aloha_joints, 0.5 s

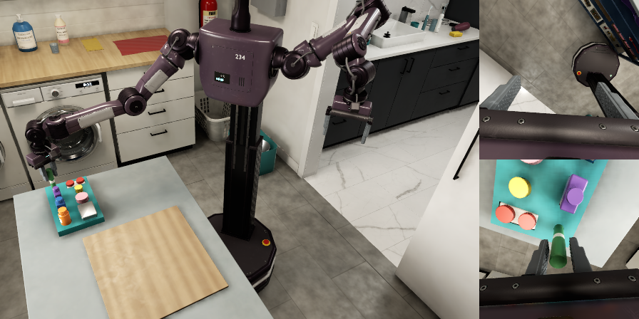R joints 39 26 30 41 12 -86 53, 520 -604 104, 0 -1 -100, 97 -24 0, 29. L joints 23 135 -17 120 -77 41 109, 308 450 451, 0 0 -100, 0 -100 0, 110. Torso joints 913. Base. Camera 1372 433 1085, -77 -23 -60, -33 94 5
[0.399, 2.356, -0.291, 2.099, -1.345, 0.716, 1.905, 1.00, 0.677, 0.459, 0.520, 0.710, 0.212, -1.498, 0.927, 0.27, 0.913, 0.000, 0.000, 0.000]

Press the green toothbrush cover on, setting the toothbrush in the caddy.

[0.401, 2.356, -0.292, 2.100, -1.345, 0.717, 1.905, 1.00, 0.668, 0.479, 0.513, 0.856, 0.232, -1.656, 0.900, 0.27, 0.913, 0.000, 0.000, 0.000]
